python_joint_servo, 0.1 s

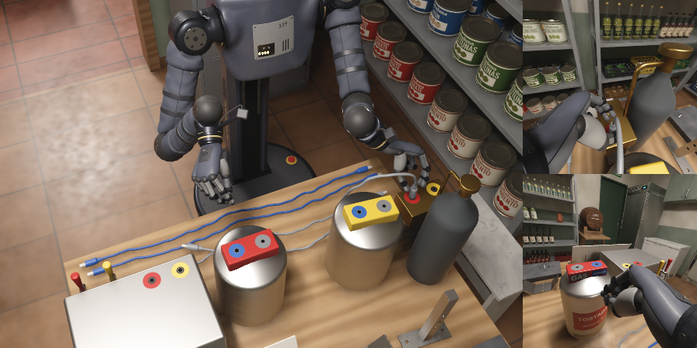R joints 21 23 -1 136 3 -96 60, 530 -290 1053, 57 21 -80, 67 -69 29, 0, tips 16 47 121, 25 53 126, 4 48 125, -10 41 60, -22 40 55. L joints 50 -7 -25 87 -38 -115 105, 657 153 1049, 62 2 -79, 3 -100 0, 26, tips 15 -26 125, 23 -67 125, 7 -67 125, -10 -40 66, -22 -39 60. Torso joints 687. Base. Camera 1265 -515 2165, -56 23 -80, 38 93 1
right.servo_j([0.360, 0.401, -0.010, 2.376, 0.055, -1.683, 1.042])
right.gripper.move(0.000)
right.move_thumb(0.016, 0.047, 0.121)
right.move_index(0.025, 0.053, 0.126)
right.move_middle(0.004, 0.048, 0.125)
right.move_ring(-0.010, 0.041, 0.060)
right.move_little(-0.022, 0.040, 0.055)
left.servo_j([0.880, -0.116, -0.440, 1.512, -0.665, -2.006, 1.836])
left.gripper.move(0.026)
left.move_thumb(0.015, -0.026, 0.125)
left.move_index(0.023, -0.067, 0.125)
left.move_middle(0.007, -0.067, 0.125)
left.move_ring(-0.010, -0.040, 0.066)
left.move_little(-0.022, -0.039, 0.060)
torso.move(0.687)
base.move(0.000, 0.000, 0.000)

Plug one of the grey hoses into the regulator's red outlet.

right.servo_j([0.360, 0.401, -0.009, 2.377, 0.056, -1.683, 1.042])
right.move_thumb(0.015, 0.045, 0.123)
right.move_index(0.024, 0.051, 0.125)
right.move_middle(0.004, 0.050, 0.125)
right.move_ring(-0.011, 0.041, 0.060)
right.move_little(-0.021, 0.040, 0.054)
left.servo_j([0.891, -0.104, -0.450, 1.497, -0.641, -2.003, 1.853])
left.move_middle(0.007, -0.067, 0.126)
left.move_ring(-0.010, -0.040, 0.065)
left.move_little(-0.021, -0.039, 0.060)
